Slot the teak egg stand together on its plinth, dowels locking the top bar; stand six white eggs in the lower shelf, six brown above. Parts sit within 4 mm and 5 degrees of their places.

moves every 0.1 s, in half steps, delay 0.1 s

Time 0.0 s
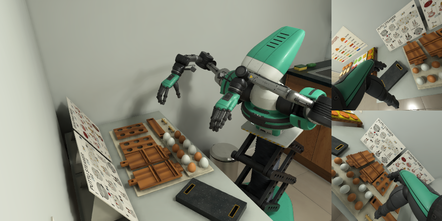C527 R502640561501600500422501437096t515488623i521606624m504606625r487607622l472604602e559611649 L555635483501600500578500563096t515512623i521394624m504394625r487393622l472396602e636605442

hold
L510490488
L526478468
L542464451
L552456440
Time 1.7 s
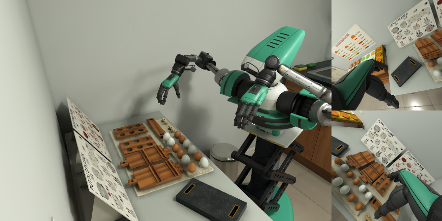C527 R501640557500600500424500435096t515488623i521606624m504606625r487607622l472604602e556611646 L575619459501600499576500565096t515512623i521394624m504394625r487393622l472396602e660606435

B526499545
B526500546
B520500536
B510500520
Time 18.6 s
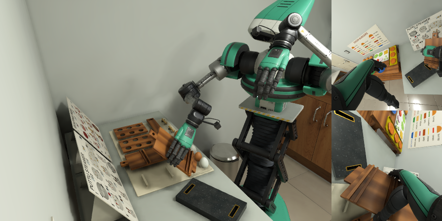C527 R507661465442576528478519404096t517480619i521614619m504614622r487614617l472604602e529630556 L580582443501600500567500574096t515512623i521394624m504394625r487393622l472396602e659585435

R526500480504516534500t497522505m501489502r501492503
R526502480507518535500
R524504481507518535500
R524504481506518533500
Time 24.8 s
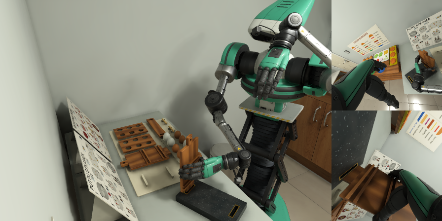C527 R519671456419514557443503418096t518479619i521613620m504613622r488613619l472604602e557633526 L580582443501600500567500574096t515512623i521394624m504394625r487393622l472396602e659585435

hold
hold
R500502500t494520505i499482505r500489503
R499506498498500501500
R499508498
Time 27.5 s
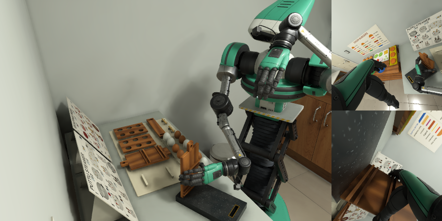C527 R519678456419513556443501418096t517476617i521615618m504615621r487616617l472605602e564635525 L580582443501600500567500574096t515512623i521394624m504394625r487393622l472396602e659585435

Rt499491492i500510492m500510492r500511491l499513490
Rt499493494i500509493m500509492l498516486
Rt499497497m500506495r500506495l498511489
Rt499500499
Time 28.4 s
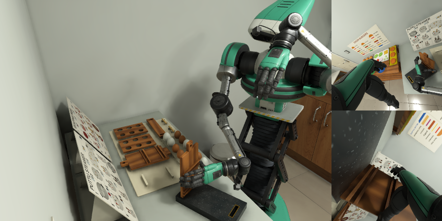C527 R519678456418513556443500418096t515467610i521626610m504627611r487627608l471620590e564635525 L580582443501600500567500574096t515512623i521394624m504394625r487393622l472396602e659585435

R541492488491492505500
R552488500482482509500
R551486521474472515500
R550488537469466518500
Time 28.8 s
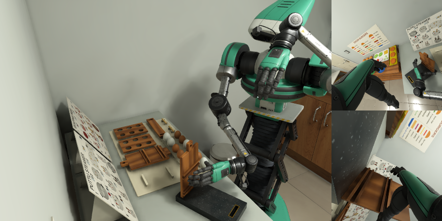C527 R528676455411514544455487412096t515467610i521626610m504627611r487627608l471620590e558638530 L580582443501600500567500574096t515512623i521394624m504394625r487393622l472396602e659585435

R550490540465464520500
R547490543466464517500
R543488548466464513500t500502502i500498502m500497502r500497502l500500501e460528570
R527484561466466499500i500499501m500499501r500496503e455530595
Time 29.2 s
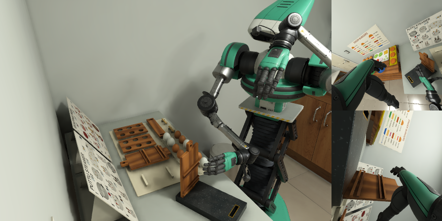C527 R538674463402512515482461410096t515468610i521626610m504626612r487627608l471620590e547643544 L580582443501600500567500574096t515512623i521394624m504394625r487393622l472396602e659585435

R509482574469466487500t500509506i500495503m500497502e440516612
R491478583472466476500t500502502i500499501m500499500
R481480586476466470500t500506503i500496502m500497501
R477480586478468466500t500497499i500500501m500499502
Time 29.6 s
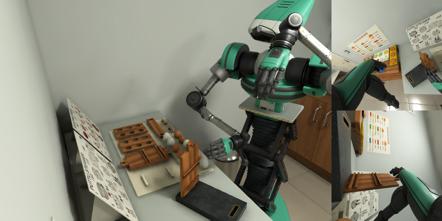C527 R538671476404525490495446416096t515473614i521623612m504624613r487623610l471619590e537644561 L580582443501600500567500574096t515512623i521394624m504394625r487393622l472396602e659585435

R477482586479468464500t500502501i500498501m500499501
R473484583476472463500t500509504i500495502m500497501e458428627
R465486576475480461500t500498498i500501500m500499500
R455492557475494459500t500495497m500501500
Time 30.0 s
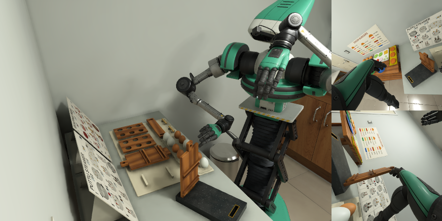C527 R534669493419546465495434425096t515478617i521619615m504621615r487623611l471619590e525632589 L580582443501600500567500574096t515512623i521394624m504394625r487393622l472396602e659585435

R447500536476508458500i500503499
R443506520478518457500
R440510510481524458500
R440510506481528458500
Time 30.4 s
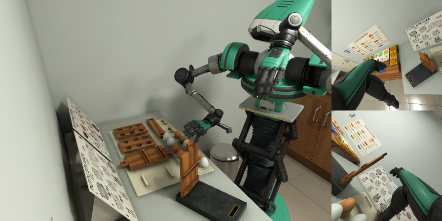C527 R523670500433563460469428438096t515471613i521622614m504623614r487623611l471619590e523623602 L580582443501600500567500574096t515512623i521394624m504394625r487393622l472396602e659585435

R439510509481528458500
R439510509482528460500
R439510509482528460500e493484504
R441510508480528461500e493482504
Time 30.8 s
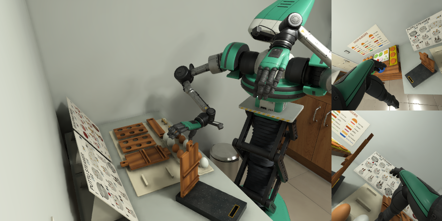C527 R510673501447576464437435457096t515471613i521622614m504623614r487623611l471619590e523621604 L580582443501600500567500574096t515512623i521394624m504394625r487393622l472396602e659585435

R441510508480528461500
R442510510483530462500
R446512512486534464500
R452512516489540470500
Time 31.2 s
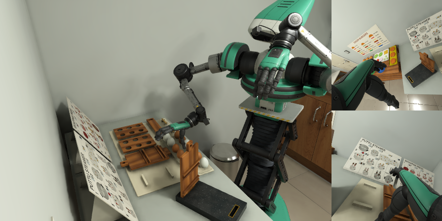C527 R499676503462585463414453481096t515471613i521622614m504623614r487623611l471619590e522618605 L580582443501600500567500574096t515512623i521394624m504394625r487393622l472396602e659585435

R459514517493546477500
R464514516497548481500
R466514517500550482500
R466514517501550484500e496518457
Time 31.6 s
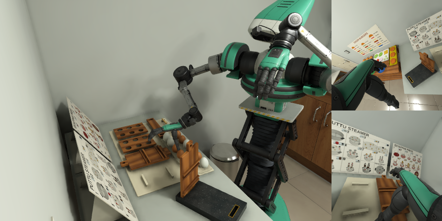C527 R490679507466589470406468514096t515471613i521622614m504623614r487623611l471619590e522620600 L580582443501600500567500574096t515512623i521394624m504394625r487393622l472396602e659585435

R466514517501550484500e495514455
R464512518501550484500
R464512518501550484500e497510454
R467514519501550484500e499508454
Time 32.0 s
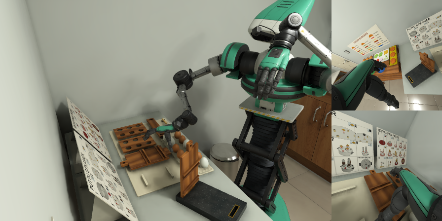C527 R483682511468593483414479547096t515471613i521622614m504623614r487623611l471619590e521624592 L580582443501600500567500574096t515512623i521394624m504394625r487393622l472396602e659585435

R464514518501550484500e500508453
R464514518500550482500
R464512518500550482500
R467512519501548484500
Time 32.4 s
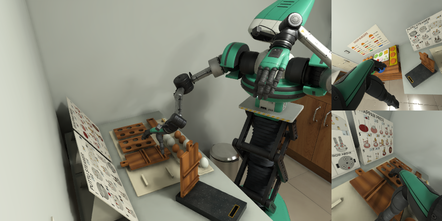C527 R475685515476597493435489575096t515471613i521622614m504623614r487623611l471619590e521626582 L580582443501600500567500574096t515512623i521394624m504394625r487393622l472396602e659585436

R469514518502546486500
R475518513501534488500
R486520507501522493500
R493512504501510497500
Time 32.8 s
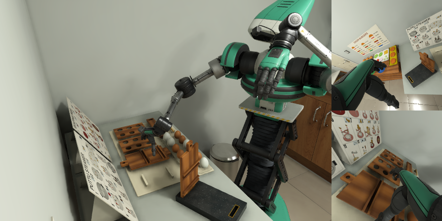C527 R470689519484599500459493591096t515471613i521622614m504623614r487623611l471619590e523627572 L580582443501600500567500574096t515512623i521394624m504394625r487393622l472396602e659585435

R498504501
hold
hold
R504522500
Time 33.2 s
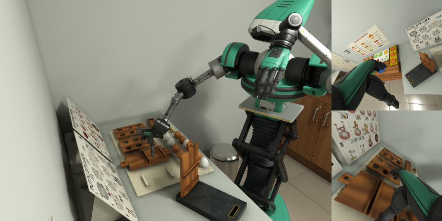C527 R469690519485599501461493592096t515471613i521622614m504623614r487623611l471619590e523628570 L580582443501600500567500574096t515512623i521394624m504394625r487393622l472396602e659585435

R506544499
R508552498499498498500
R504544498t500502501i500497502m500497502r500498502l501499501
R503538501t500504503i500494504m500495504r500496503l501497503
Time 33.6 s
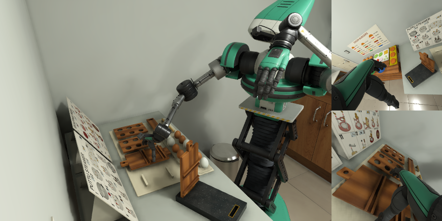C527 R471699519486599500461494592096t515471613i521622614m504623615r487623611l471619590e525630568 L580582443501600500567500574096t515512623i521394624m504394625r487393622l472396602e659585435

R502532499t500503502r500496504
R500518500t500502501i500495503m500495503r500495503l500497503
Rt500502501i500496503m500495503r500495503l500496504
Rt500497498i500501500m500495503r500494503l500496504
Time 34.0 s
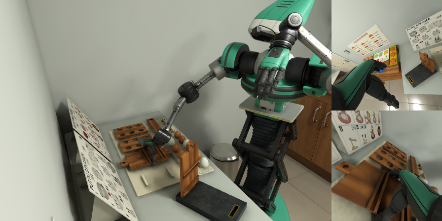C527 R471704519486599500461494592096t515474615i521617617m504617619r487618615l472616594e527632566 L580582443501600500567500574096t515512623i521394624m504394625r487393622l472396602e659585435

Rt500499500i500499500m500501500r500495504l500494504
Rt500510505i500495502m500499500l500496503
Rt501522508i500488504m500495500r500497501
Rt501528508i500485505m500492501r500493502
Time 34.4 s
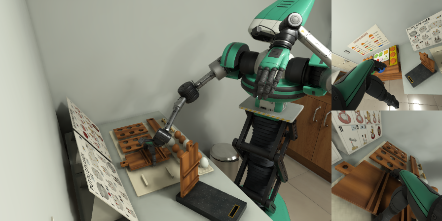C527 R471704519485599500460494592096t515476617i521615618m504615620r487615618l472610598e527632566 L580582443501600500567500574096t515512623i521394624m504394625r487393622l472396602e659585435

Rt501525507i500485505r500492503
Rt499526507i500482506m500490503r500493502l500497502
R500500500500500500500
Rr501493502
Rt498526506r501494502
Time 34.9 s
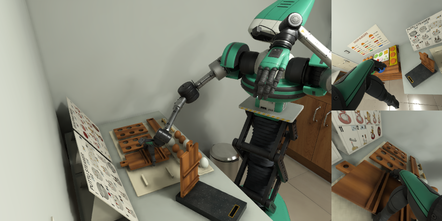C527 R471704519485599501460493592096t516479618i521614619m504613621r487613618l472607600e527632566 L580582443501600500567500574096t515512623i521394624m504394625r487393622l472396602e659585435

R500486500
R500458500e485482514
R503438501496494502500
R509432500494484505500t497524506r501493502
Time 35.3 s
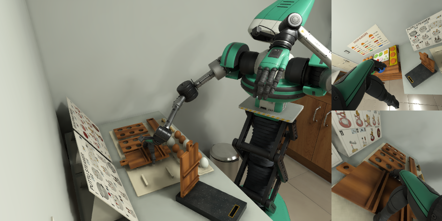C527 R471699518485599500460494591096t516480619i521614619m504614621r487614618l472607600e525631567 L580582443501600500567500574096t515512623i521394624m504394625r487393622l472396602e659585435

R516440501490476507500
R520454499486470507500
R523466497483466506500
R529472494484464504500
